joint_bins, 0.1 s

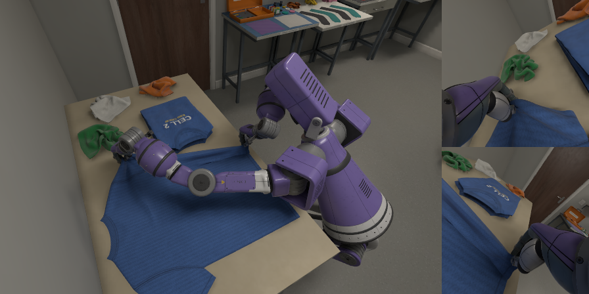R joints 150 0 -92 122 -98 108 -41, 393 72 861, 5 -2 -100, 94 -35 6, 0, tips 14 45 121, 19 59 125, 5 58 124, -12 54 122. L joints 120 47 -47 45 60 -73 -2, 706 481 866, 0 1 -100, -99 -13 0, 0, tips 11 -57 117, 23 -57 125, 4 -63 129, -13 -51 122. Torso joints 224. Base. Camera -39 762 1697, 44 -53 -73, -76 -65 2

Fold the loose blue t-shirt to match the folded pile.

128 128 128 128 128 128 128 0 128 128 128 128 128 128 128 128 128 128 128 128 129 128 128 127 128 127 128 0 128 128 128 128 128 128 128 128 128 128 128 128 128 128 128 128
